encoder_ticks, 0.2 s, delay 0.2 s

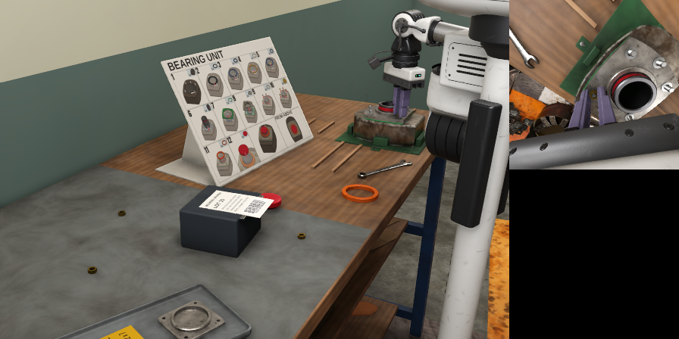R joints 91 99 -82 97 -80 96 -67, 629 -344 945, 0 0 -100, 97 -26 0, 12. Torso joints 580. Base. Camera -245 845 1360, 72 -58 -38, -63 -78 0
3081,3174,1113,3153,1135,3146,1281,12,580,0,0,2048

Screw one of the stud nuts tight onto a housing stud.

3083,3206,1087,3150,1163,3118,1804,10,580,0,0,2048
